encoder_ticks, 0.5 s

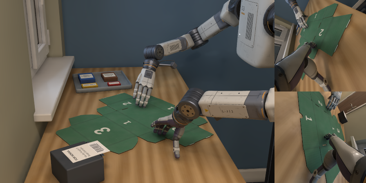R joints 32 50 -51 106 68 -52 -47, 495 -174 0, 27 -7 -96, 15 99 -3, 96, tips 15 -36 106, 20 131 106, 4 131 108, -13 130 105, -31 125 83. L joints 27 66 -53 112 80 -42 -57, 449 245 0, 27 6 -96, -14 99 2, 96, tips 15 36 106, 21 -130 107, 4 -130 108, -13 -131 105, -31 -125 83. Torso joints 741. Base. Camera 620 1270 579, -6 -94 -35, -100 7 0
2411,2620,1462,3256,2824,1454,1509,96,15,-36,106,20,131,106,4,131,108,-13,130,105,-31,125,83,2360,2800,1443,3317,2963,1566,1403,96,15,36,106,21,-130,107,4,-130,108,-13,-131,105,-31,-125,83,741,0,0,2048

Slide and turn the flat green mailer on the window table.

2392,2643,1455,3307,2805,1453,1519,96,15,-36,107,25,125,110,4,130,108,-13,130,105,-30,125,84,2391,2773,1445,3263,2993,1525,1347,96,15,37,106,20,-122,113,4,-130,108,-13,-131,105,-30,-125,84,740,0,0,2048
